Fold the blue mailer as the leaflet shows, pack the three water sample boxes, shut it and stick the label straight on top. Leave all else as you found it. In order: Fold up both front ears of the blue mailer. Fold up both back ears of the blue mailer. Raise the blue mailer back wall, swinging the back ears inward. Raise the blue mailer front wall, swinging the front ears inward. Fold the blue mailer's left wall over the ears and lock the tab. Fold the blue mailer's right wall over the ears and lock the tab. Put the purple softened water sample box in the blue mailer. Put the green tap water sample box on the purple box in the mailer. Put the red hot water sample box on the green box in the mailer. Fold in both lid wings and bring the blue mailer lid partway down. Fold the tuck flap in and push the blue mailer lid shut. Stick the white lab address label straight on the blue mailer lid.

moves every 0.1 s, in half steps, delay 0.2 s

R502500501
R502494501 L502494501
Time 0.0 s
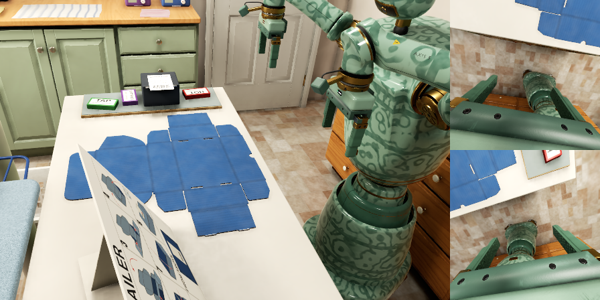C536 R536607524501600500481500598110e553562594 L565610420500600500482500598110e623563376

R504482502e506482501 L504480502e503488499
R504466500499500502500e512464498 L504466500499500502500e506474501
R504452500e516454498 L506454501e507460503
R504446502e517450496 L504446502e506456507
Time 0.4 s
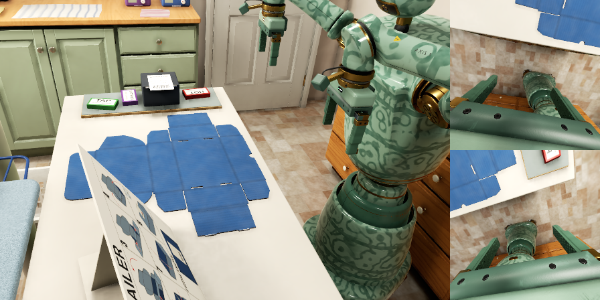C536 R537604524501600500481500598110e554561594 L565607420500600500482500598110e624562376

R502450501e517452496 L500450500e506456507
R500456500e513456495 L500458500e505460504
R500460500e512456497 L502460501e505460504
R502458501e512456497 L502458501e505458504
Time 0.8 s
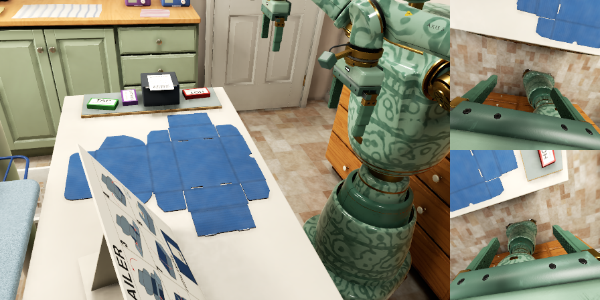C536 R537592524500600500481500598110e558548593 L566596420499600500482500598110e625550378

R502458501e512456497 L500458500e504458506
R500462500e511458496 L498462499e502460505
R497462501e511458496 L500462500e503460503
R497462501e511456496 L500460500e503460503
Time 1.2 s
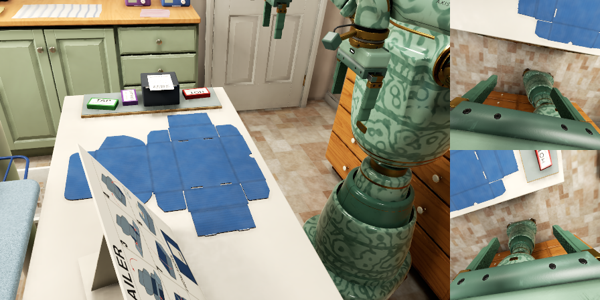C536 R537584524500600500481500598110e560540593 L566588420499600500482500598110e626543379

R500468500e509460495 L500468500e501464503
R500482500501500498500e504474495 L498482499e499478502
R498496499 L498496499501500498500
hold
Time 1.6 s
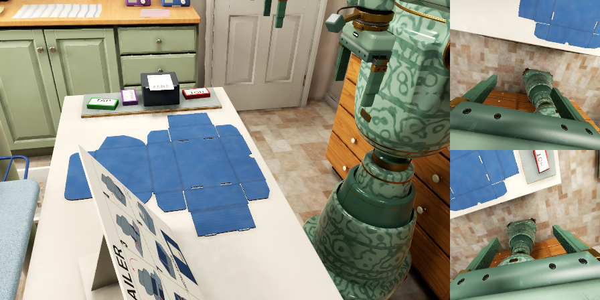C536 R537576524501600500481500598110e563530592 L566580420499600500482500598110e626534380

hold
hold
hold
hold
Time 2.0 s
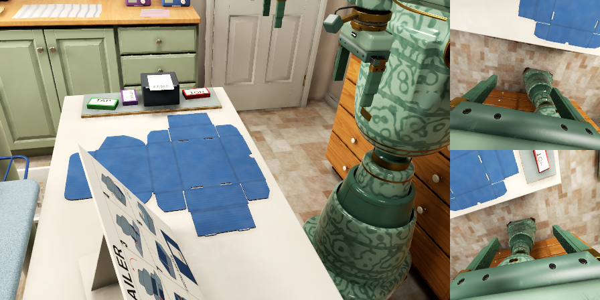C536 R536577524501600500481500598110e563530591 L565580420500600500482500598110e626534380

B503501501
B506502501
B509504502
B512505503
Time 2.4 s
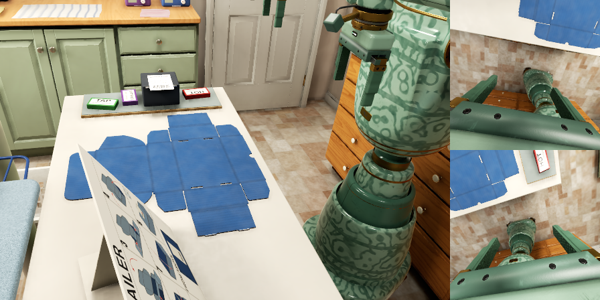C536 R536576524501600500481500598110e561530591 L565580419500600500482500598110e625534379

B516506503
R500500500 B518507503
B520508504
B522509505
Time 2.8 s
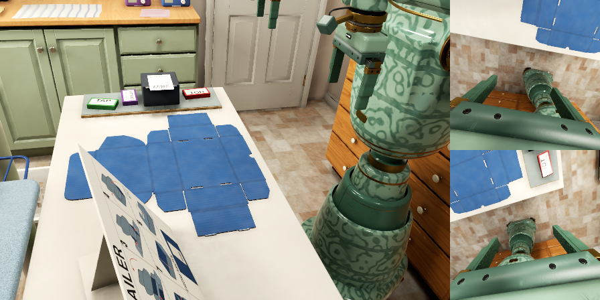C536 R529577519501600500480500598110e555530586 L560580414500600500481500598110e620534375

B524509505
B525510505
B526510505
B526510506
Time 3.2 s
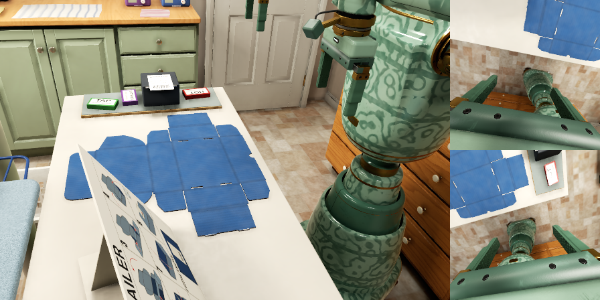C536 R521577512501600500479500598110e547530581 L553580408500600500480500598110e615534370

B526510506
B525510505
B524510505
B523510505
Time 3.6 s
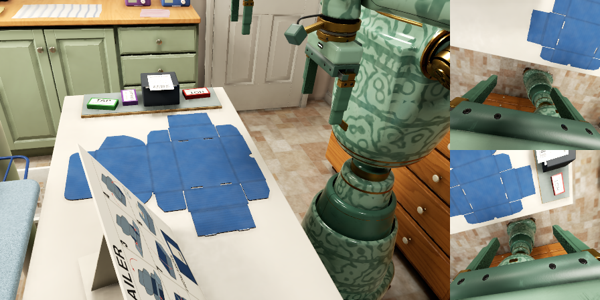C536 R511577503501600500477500597110e536530573 L544580400500600500478500598110e607534363

B522509505
B520507504
B517506503
B514506503
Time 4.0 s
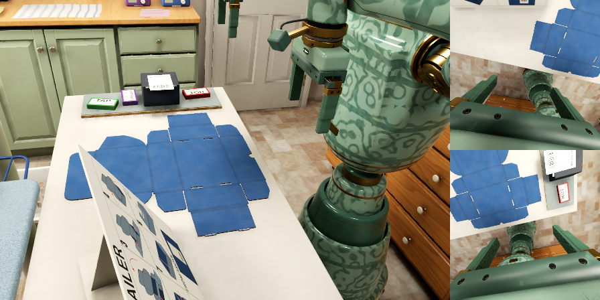C536 R501577494501600501476500597110e523530563 L536580392500600500477500597110e598534355

B511505502
B508503502
B505502501
hold
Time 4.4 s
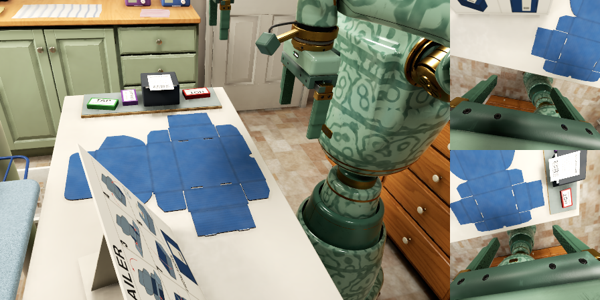C536 R497577491501600501475500597110e519530560 L532580388500600500476500597110e595534352

hold
hold
hold
hold
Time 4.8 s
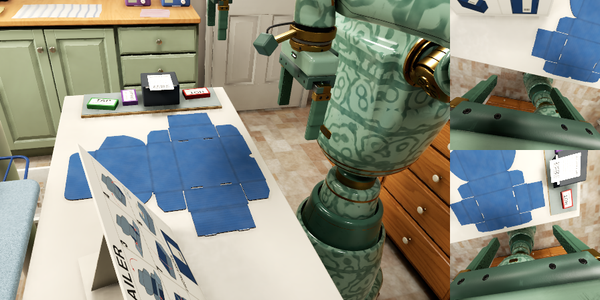C536 R496577490501600500475500597110e518530559 L532580388500600500476500597110e594534352

hold
R503500499
R505502493496502498500
R508504486492506494500e499502502
R513506480488510493500e499502502
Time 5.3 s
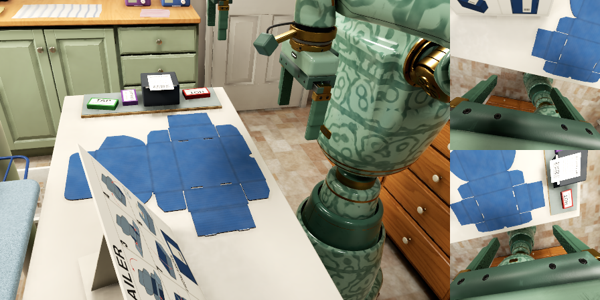C536 R496577490501600500475500597110e518530559 L532580388500600500476500597110e595534352

R518508473485514489500e497508503
R523510466482516486500e495512502
R526508459479520482500e495512502
R532506451475526476500e494514504
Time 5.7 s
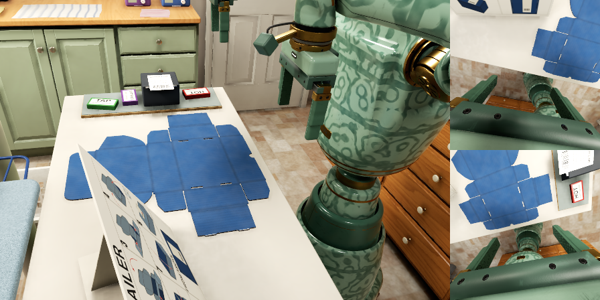C536 R499579485508599490484511598110e517532559 L532580388500600500476500597110e595534352

R539500445473532471500e493516506
R541494439471536466500e493518506
R541488435470542459500e492522508
R541478430470548448500e494520508
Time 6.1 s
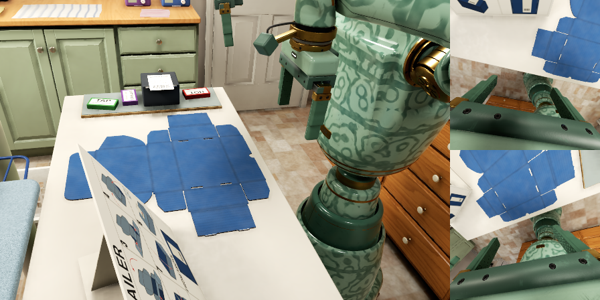C536 R506580475520594473504527596110e516534560 L532580388500600500476500597110e595534352

R539466430470552439500e495520511
R531454428471558431500e493524510
R519444430475562422500e491530507
R506438435477564412500e492532509
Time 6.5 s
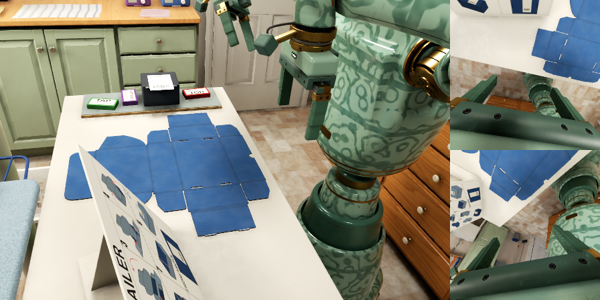C536 R515574458538571441555534576110e514539561 L532580388500600500476500597110e595534352

R489434441479566402500e493534512
R467436451483568393500e495528511
R447444462486566385500
R427458473487566379500
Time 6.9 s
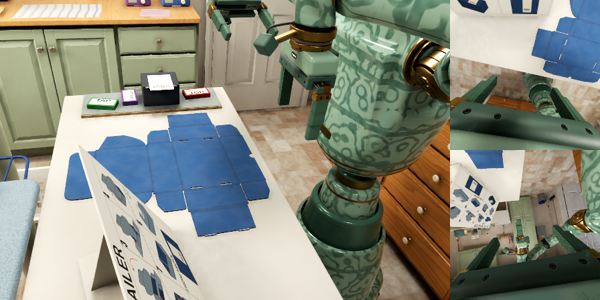C536 R515561444537533413593488535110e513545563 L532580388500600500476500597110e594534352

R409478485487566373500
R400502499490564372500
R397528512492564368500
R402556525492564368500
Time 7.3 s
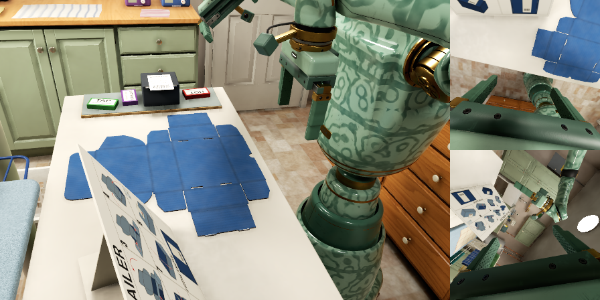C536 R498554439505504400553415499110e512551565 L532580388500600500476500597110e595534352

R410584537493564371500
R425606548493566375500e500530511
R447620558495568380500e501528509
R470628565499568386500e502526512
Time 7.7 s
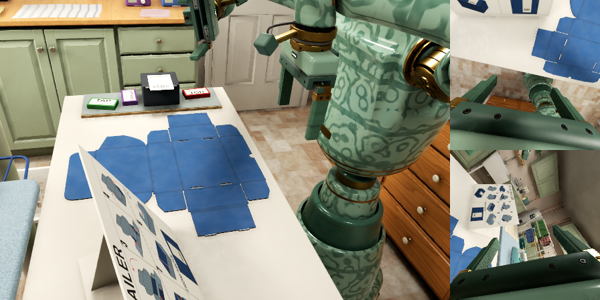C536 R479565444470512406468405498110e512556567 L532580388500600500476500597110e595534352

R493632573504566395500e501524507
R515630576507564403500e502522510
R534622578512564412500e502520505
R547610577517562420500e501518503
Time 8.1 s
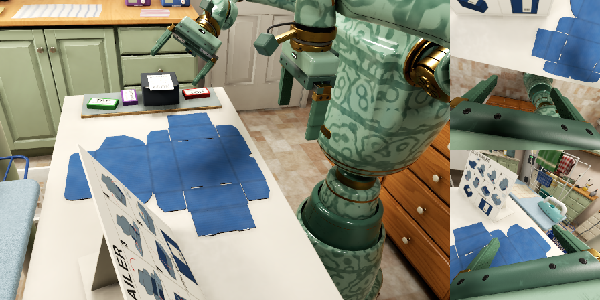C536 R472593457451548427414461532110e512562569 L532580388500600500476500597110e594534352

R559596575519556430500e502516505
R563584575521552437500e502516505
R566566570522546444500e502514505
R566554565523542451500e502514501
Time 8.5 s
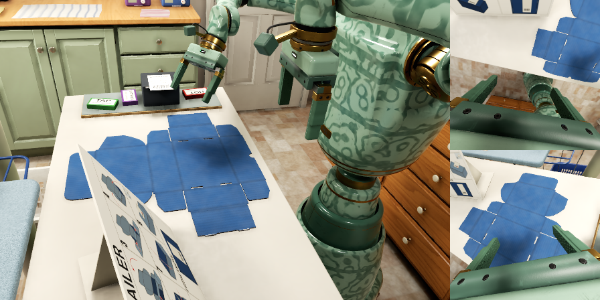C536 R483619476466584457431509572110e513568571 L532580388500600500476500597110e595534352

R560540558524536460500e502512505
R555530550522530468500e501510503
R549524543520524474500e501508503
R541516537516518478500e502506501
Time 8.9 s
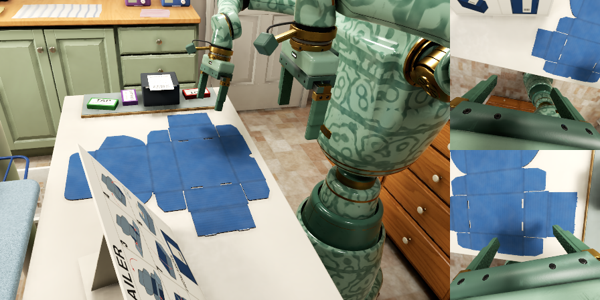C536 R496630489487597480460514590110e514571573 L532580388500600500476500597110e594534352

R531512529514514482500e500506500
R522506520512510488500e499504497
R514504513507506494500
hold
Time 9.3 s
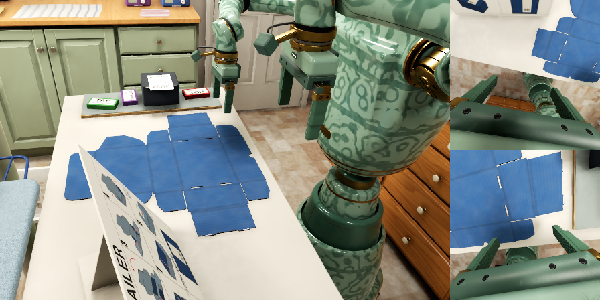C536 R503633496499600491473508596110e514572573 L532580388500600500476500597110e594534352

hold
hold
L499514508500500500496
L496532520502500501487
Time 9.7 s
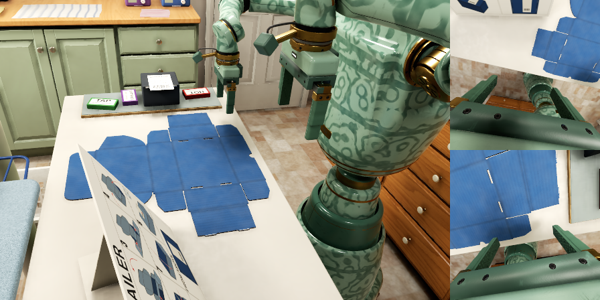C536 R505634498501600494475506597110e514572573 L532580388500600500476500597110e594534352

L492554534
L490572544502500501490
L490584548
L489584550504500502490
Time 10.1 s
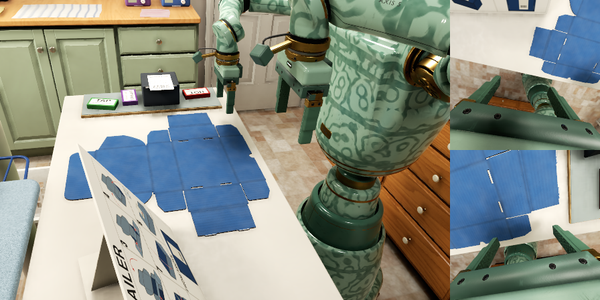C536 R505633498501600494475506597110e514572573 L530589393500600501476499597087e589537352

L489584550
L489584550504500502490
L489586552504500502500
L489586550504500502491
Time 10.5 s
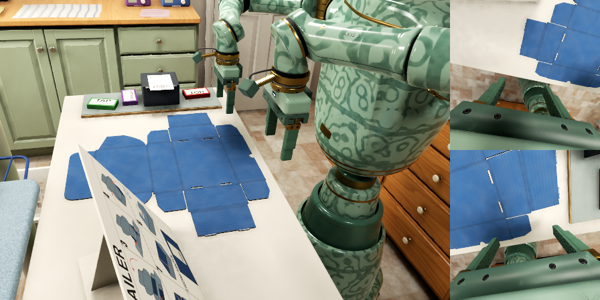C536 R505633498501600494475506597110e514572573 L528608404500600502476498597067e579543354

L488582547504498502500
L489576545504498502497
L492556534
L496536520
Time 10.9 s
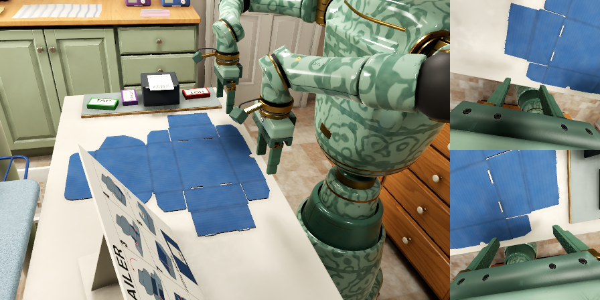C536 R505634498501600494475506597110e514572573 L525624413499600504475496597058e570549357

L498518510
hold
L502498501502500501500
hold
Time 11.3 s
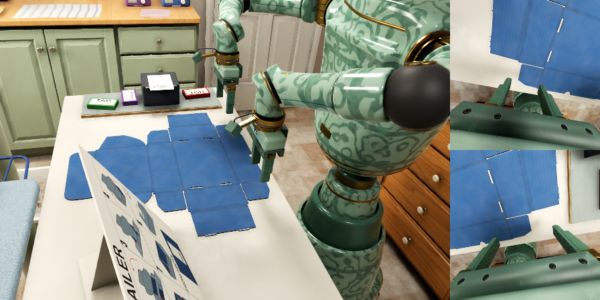C536 R505633498501600494475506597110e514572573 L524634418499600505475495597055e565554360

hold
R503516499501500498486 L500518500
R501538498501500498460 L499538502
R502562496500500500460 L501562503
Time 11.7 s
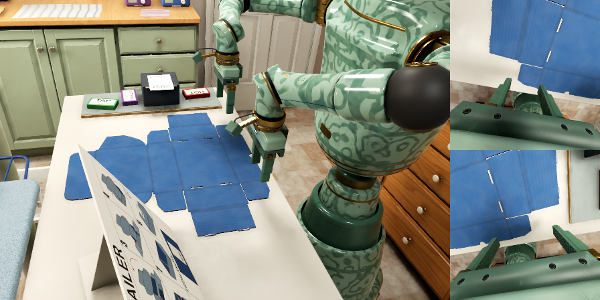C536 R505633498501600494475506597110e514572573 L524633418499600506475494597055e565554359

R502574494500500500478 L503576503499500502500
R502564496 L503564503
R502544496 L501542503
R503528499 L502528501
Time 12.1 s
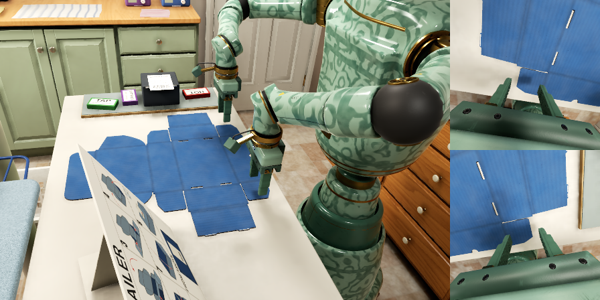C536 R505648497502600495475506597055e514581571 L524648419499600506475494597055e562564361

R502520501 L502522501
R502514501 L500514500
R500512500 L500516500
L500516500
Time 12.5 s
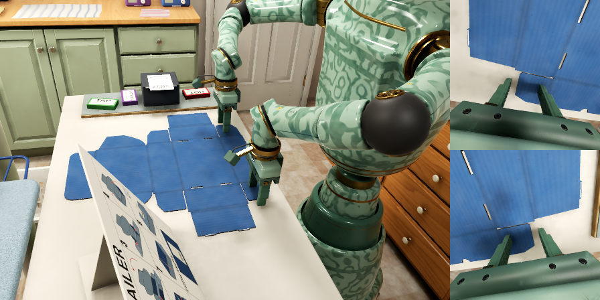C536 R505653497502600495475506597055e514583570 L524653419498600505475495597055e561566362

hold
hold
R502506490 L497508507
R503500482 L495502517
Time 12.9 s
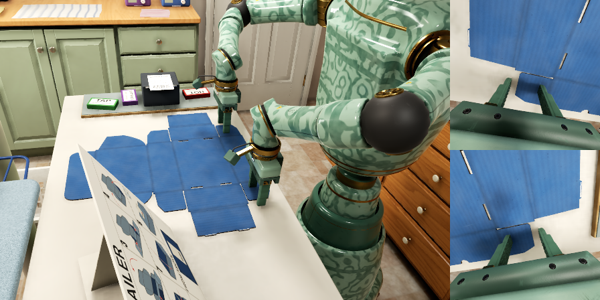C536 R505653497501600495475505597055e514583570 L524653419498600504475495597055e560566362

R506500476 L492500523
R504498480 L493500521
R503494488 L496496514
R501490494 L499490508
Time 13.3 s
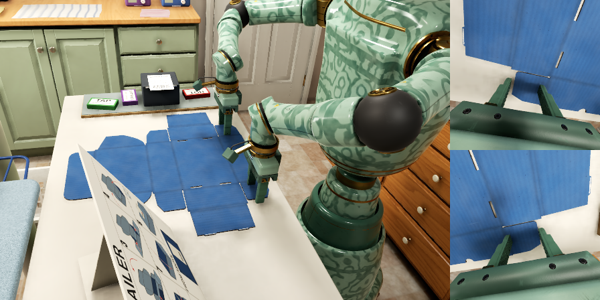C536 R506653493502600495476505597056e513584567 L523653422499600505475495597056e558566364

R501482492 L499482508
R504476491 L499476508
R506468487 L499470513
R506466481 L497466518
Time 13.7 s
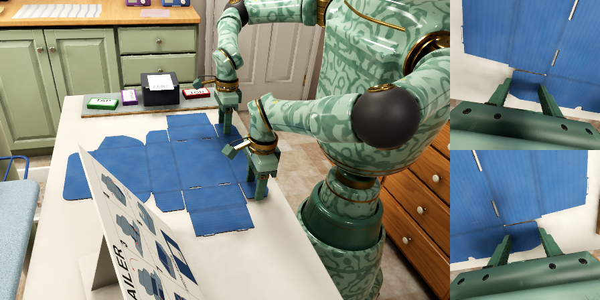C536 R506650493502600496476505597056e512582567 L523650423498600505475495597056e558564364

R508464475 L496464524
R509464469494500498500 L493464532
R511468464488500497500 L490468537510502502500
R511472459482500497494 L490470544518502503494
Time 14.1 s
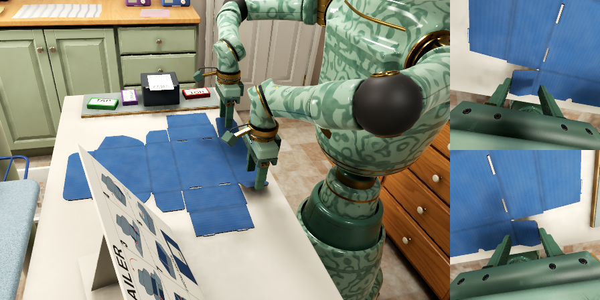C536 R507643490501600496476504597057e511578565 L523643425499600504475496597057e558560365

R513478455475500493500 L489478545527500507500
R513486454467500490491 L488488547534500508490
R512496457464500489500 L490498544538500508500
R510506461464500489492 L490508539537500510493
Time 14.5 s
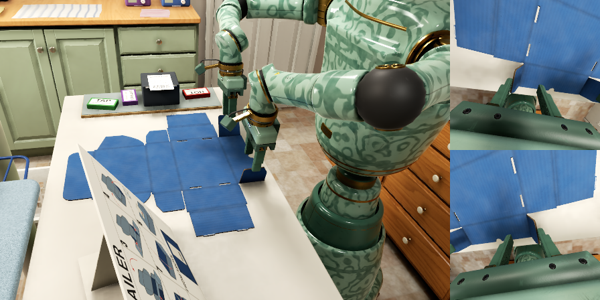C536 R509636482504599483476517596043e510576563 L521635433495599516476483596043e558558365

R508516466465500491500 L492516534535500509500
R508522471470500494496 L492524529532500507496
R507530475482500497500 L494534524518500503500
R506530476492500499500 L495530522507500503500
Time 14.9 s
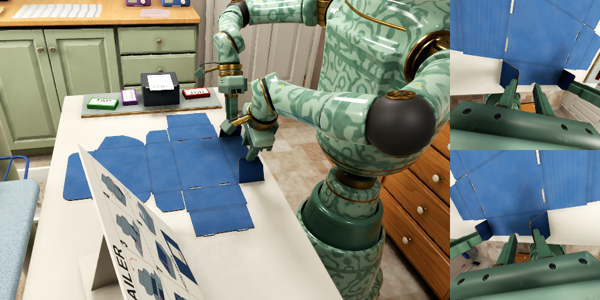C536 R511638474511590458478544587030e514586569 L518637442490590543478456587031e563569360

R505530483 L498530519
R504530486 L497530516
R505530489 L497528512
R504528491500500500497 L499526508500500500497e488508512
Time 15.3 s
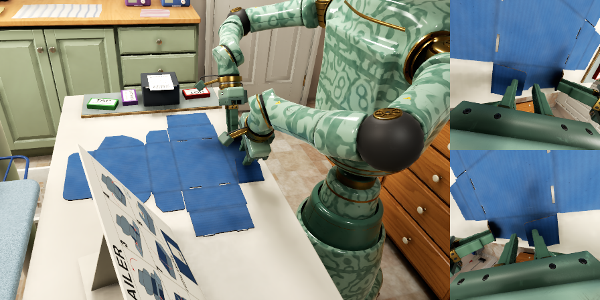C536 R512643470512588454479547586030e515590567 L517643446488588546479453586030e561573361

R502520494 L499520506e492506508
R501510498502500501500 L501512503498500499500
R502492501510500502500 L501492498490500498500
R500476504518500503500 L502478496482500497500
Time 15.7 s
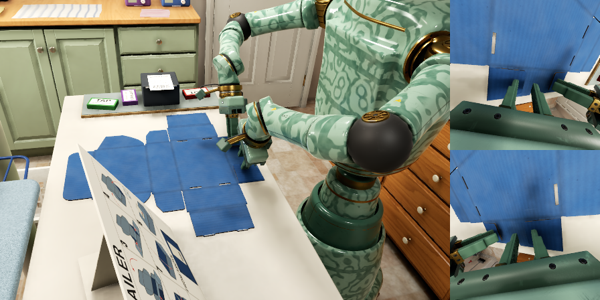C536 R512648468512588455479547586027e515594565 L517648448489588545479453586027e559576364

R496462509524502506500 L501464492476500494500
R497460516525500507500 L504460485475500493500
R496460524525500507500 L508460475475500493500
R493464532525500507500 L509462469473500493500
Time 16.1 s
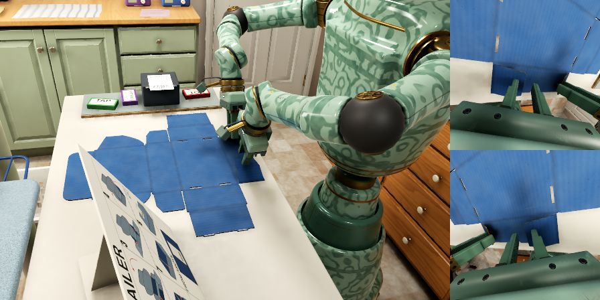C536 R512642470508595470477531592027e510585559 L517642445492595530477469592027e554566368

R491466535525500507500 L509466465475500493500
R487470536524500506506 L505470463478500495506
R465480531516500503500 L482480455485500496500
R439492526508500501507 L458492447491500496507
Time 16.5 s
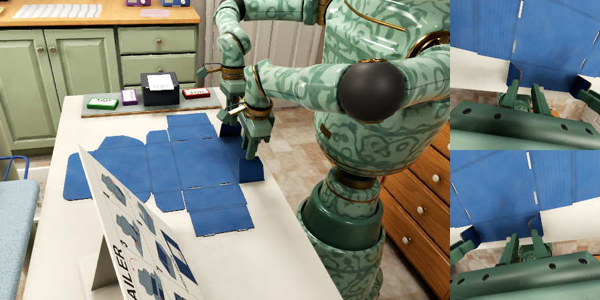C536 R510635477504599486476515596027e508577557 L519635439496599514476485596027e553558370

R421502522506500501500 L442500442494500498500
R414504522504500500505 L436504442496500498505
R414508517504500502500 L432510445496500500500
R416516512504500502504 L432516451496500500504
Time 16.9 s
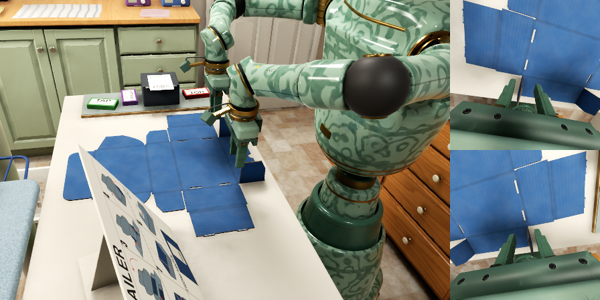C536 R493634482503600493476508597043e508573557 L507634426499600508476492597044e554556370

R414522507 L428522454
R415526505499500502505 L427526458499500502504
R416528503 L427528458
R419532502 L429530458499500502503
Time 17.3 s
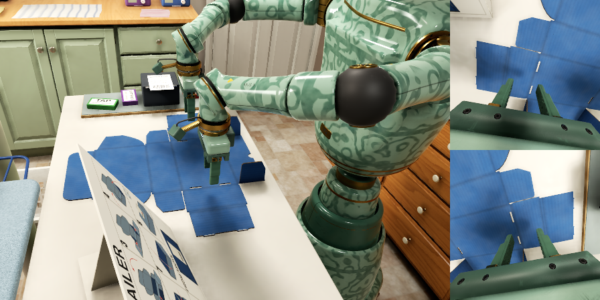C536 R475639484503600494476506597052e507576552 L492638416499600506476494597052e550562373

R428542501 L437540464
R443548501 L448548473
R467544501 L470544485
R487534499501500503503 L489534495
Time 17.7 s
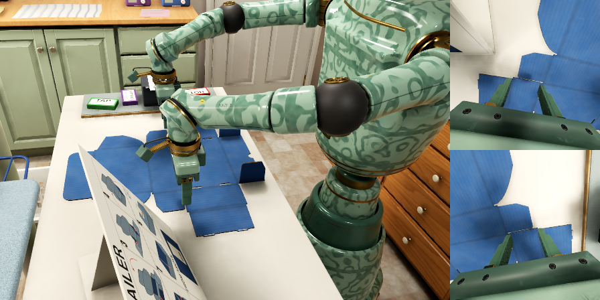C536 R459647485503600494476507597052e507582541 L478647408499600506476494597055e545572382

R498524499 L498522499
R500518500 L500516500
R500510500 L499510502
R503506499 L501506503
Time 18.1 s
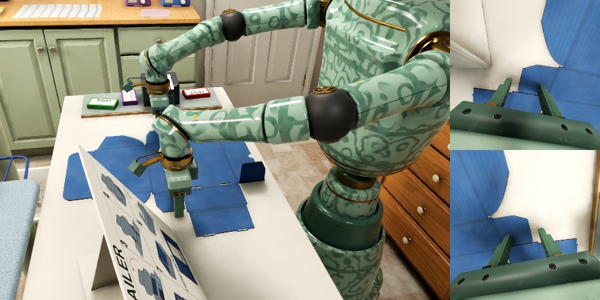C536 R457653485502600494476506597055e507585538 L476652407498600506476494597055e544576384

L501508503
hold
hold
R501504487 L493504512
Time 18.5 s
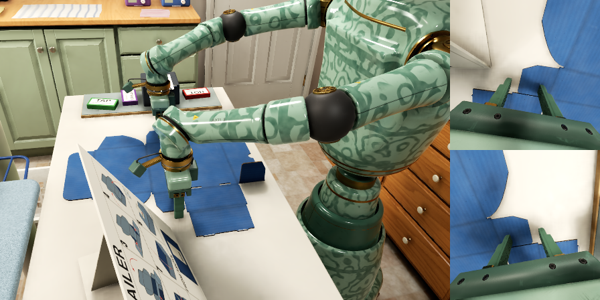C536 R457653485502600495476505597055e507585538 L476652407498600505476495597055e544576384

R499502478 L487500520
R500502474 L488500523
R501500478 L492498518
R502496486 L495494511
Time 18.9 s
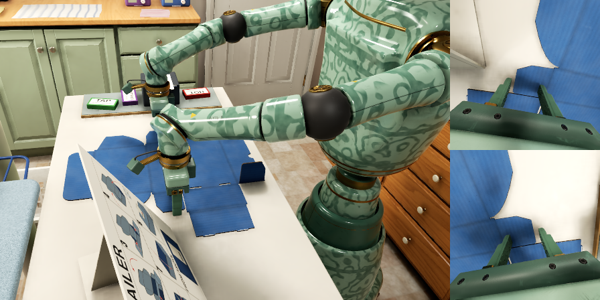C536 R457653482502600495476505597056e507585535 L475652409498600505476495597055e543577387

R503492493 L499490506
R503484493 L501482509
R504476491 L500476511
R506470487 L499470513
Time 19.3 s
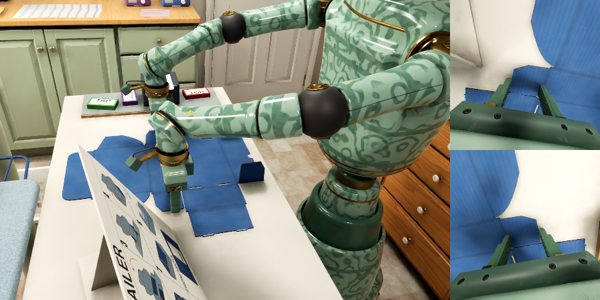C536 R457652481502600496476505597056e507585533 L474651411498600505476495597056e542576388

R506466481 L497466516e497476503
R508464475 L496464524e494474508
R509464469 L495466531
R511468464490500498500 L492468538510500502500
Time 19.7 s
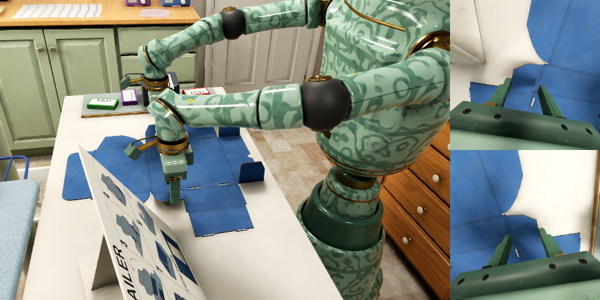C536 R457646479502600496476505597057e507582534 L474645412498600505476495597056e542573388

R512470457483500495493 L490470544518500503494
R513478454473500493500 L489478545525500507500
R512486451466500492490 L489488545532502507491
R513498455465498489500 L490498544536502507500
